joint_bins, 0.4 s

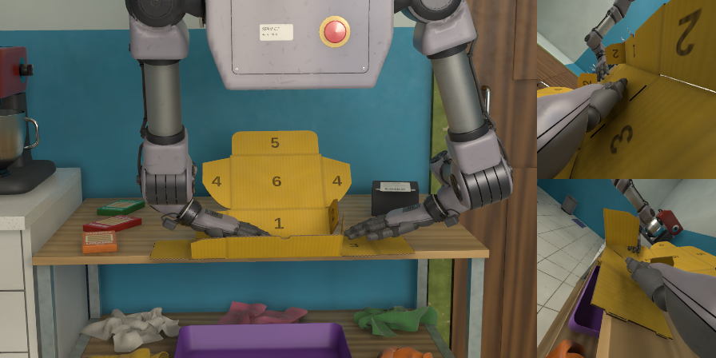R joints 3 19 86 72 -75 -87, 433 -238 795, 16 26 -95, 21 93 29, 30, tips 55 104 74, 30 143 97, 5 154 101, -20 145 97, -44 122 85. L joints 13 1 74 54 -89 -98, 445 114 782, 7 -28 -96, 9 96 -27, 30, tips 55 -104 74, 30 -143 97, 5 -153 102, -20 -144 98, -44 -122 85. Torso joints 538. Base. Camera -1346 89 1309, 98 -3 -18, -3 -100 -1

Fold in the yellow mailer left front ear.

137 126 103 130 123 113 79 128 128 128 128 128 128 128 128 128 128 128 128 128 128 128 128 128 129 128 128 129 39 128 128 128 128 128 128 128 128 128 128 128 128 128 128 128 128 128 128 128
